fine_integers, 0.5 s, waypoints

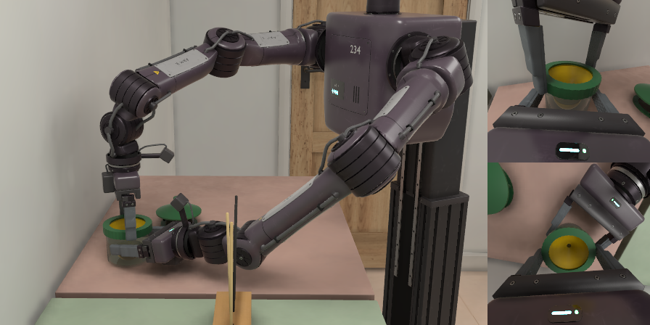R 628 -31 928, 0 0 -100, 10 100 0, 99. L 625 -27 892, 66 -73 -17, -74 -67 0, 89. Base. Camera 847 1138 1406, -36 -89 -28, -93 38 0
62846,-3131,92780,-1532,-31374,32,9884,62497,-2697,89246,18883,-8375,15915,8882,0,0,0

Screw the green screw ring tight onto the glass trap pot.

62951,-3102,92711,-5081,-31072,59,9019,62544,-2723,89263,18955,-8337,15979,8277,-11,8,1
